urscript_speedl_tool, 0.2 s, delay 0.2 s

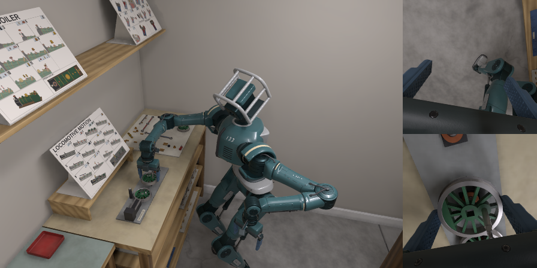R -260 1053 1195, 0 100 0, 97 0 -23, 90. L 227 1074 820, 0 100 0, -72 0 70, 110. Base. Camera 1107, 1 54 84, 100 -2 0

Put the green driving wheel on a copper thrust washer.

speedl(in_tool([0.001, 0.004, 0.020, 0.00, 0.00, 0.00]), a=5) # right
rq_move(79) # right
speedl(in_tool([0.000, 0.000, 0.000, 0.00, 0.00, 0.00]), a=5) # left
rq_move(0) # left
set_base([0.000, 0.000, 0.00])
